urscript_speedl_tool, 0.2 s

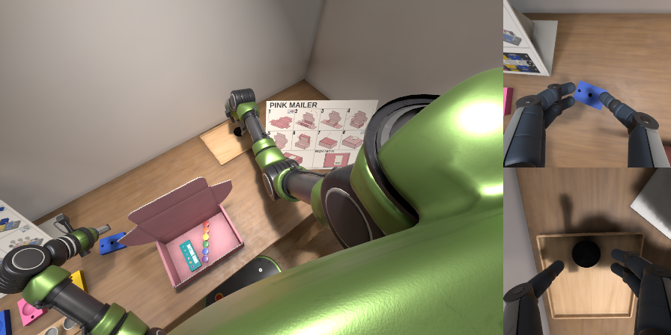R -60 784 670, 8 99 6, 64 0 -77, 68, tips 0 -43 146, 12 43 147, -12 42 147. L -507 709 151, -36 88 31, 80 12 58, 35, tips 0 27 146, 12 -25 147, -12 -25 147. Base. Camera 846, 0 87 49, 100 0 0

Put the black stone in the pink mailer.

speedl(in_tool([0.009, -0.005, 0.026, 0.00, 0.00, 0.00]), a=5) # right
rq_move(115) # right
set_thumb([0.000, 0.000, 0.000]) # right
set_index([0.000, 0.000, 0.000]) # right
set_middle([0.000, 0.000, 0.000]) # right
speedl(in_tool([0.000, 0.000, 0.000, 0.00, 0.00, 0.00]), a=5) # left
rq_move(184) # left
set_thumb([0.000, 0.000, 0.000]) # left
set_index([0.000, 0.000, 0.000]) # left
set_middle([0.000, 0.000, 0.000]) # left
set_base([0.000, 0.000, 0.00])
